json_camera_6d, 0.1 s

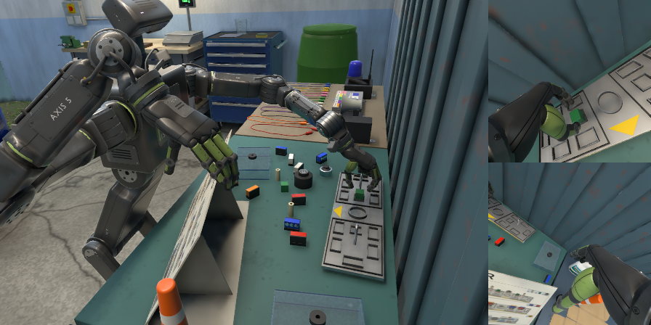R -75 17 572, 5 88 48, 95 11 -29, 96, tips 15 -12 123, 21 106 124, 4 106 125, -13 107 122, -28 104 102. L 367 74 1065, 7 89 46, -95 -8 30, 39, tips 15 -20 124, 23 -74 125, 8 -74 125, -10 -41 60, -22 -40 54. Base. Camera 660, -5 -88 -48
{"right": {"position": [-0.075, 0.017, 0.572], "rotation": [0.306, -0.470, 0.828, 0.951, 0.106, -0.292], "gripper": 0.096, "thumb": [0.015, -0.012, 0.123], "index": [0.021, 0.106, 0.124], "middle": [0.004, 0.106, 0.125], "ring": [-0.013, 0.107, 0.122], "little": [-0.028, 0.104, 0.102]}, "left": {"position": [0.367, 0.074, 1.065], "rotation": [-0.303, 0.459, -0.835, -0.950, -0.079, 0.302], "gripper": 0.039, "thumb": [0.015, -0.020, 0.124], "index": [0.023, -0.074, 0.125], "middle": [0.008, -0.074, 0.125], "ring": [-0.010, -0.041, 0.060], "little": [-0.022, -0.040, 0.054]}, "base": [0.000, 0.000, 0.000]}

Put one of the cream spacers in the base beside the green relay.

{"right": {"position": [-0.074, 0.017, 0.572], "rotation": [0.306, -0.470, 0.828, 0.951, 0.107, -0.291], "gripper": 0.096, "thumb": [0.015, -0.012, 0.123], "index": [0.021, 0.106, 0.124], "middle": [0.004, 0.106, 0.125], "ring": [-0.013, 0.107, 0.122], "little": [-0.028, 0.104, 0.102]}, "left": {"position": [0.367, 0.071, 1.063], "rotation": [-0.303, 0.460, -0.835, -0.950, -0.080, 0.301], "gripper": 0.039, "thumb": [0.015, -0.020, 0.124], "index": [0.023, -0.074, 0.125], "middle": [0.007, -0.074, 0.125], "ring": [-0.010, -0.041, 0.061], "little": [-0.021, -0.039, 0.057]}, "base": [0.000, 0.000, 0.000]}
